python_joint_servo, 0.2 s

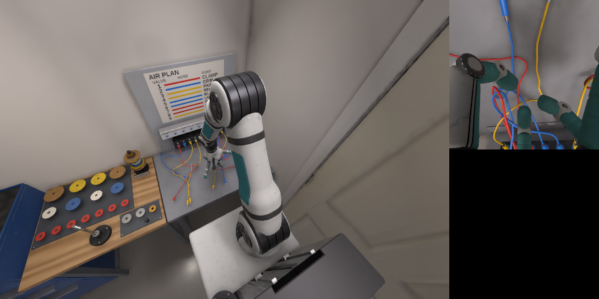R joints 0 26 123 -20 27 2, 511 -43 127, 8 -16 -98, 96 27 3, 33, tips 0 -25 133, 112 -37 129, 14 20 133, -14 20 132, -113 -37 129. Torso joints 798. Base. Camera 11 152 880, 57 -29 -77, -45 -89 0
arm.servo_j([0.008, 0.461, 2.149, -0.357, 0.477, 0.034])
arm.gripper.move(0.033)
arm.move_thumb(0.000, -0.025, 0.133)
arm.move_index(0.112, -0.037, 0.129)
arm.move_middle(0.014, 0.020, 0.133)
arm.move_ring(-0.014, 0.020, 0.132)
arm.move_little(-0.113, -0.037, 0.129)
torso.move(0.798)
base.move(0.000, 0.000, 0.000)

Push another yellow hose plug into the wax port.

arm.servo_j([0.033, 0.531, 2.081, -0.125, 0.615, 0.112])
arm.move_thumb(0.000, -0.024, 0.133)
arm.move_index(0.112, -0.037, 0.130)
arm.move_middle(0.014, 0.021, 0.133)
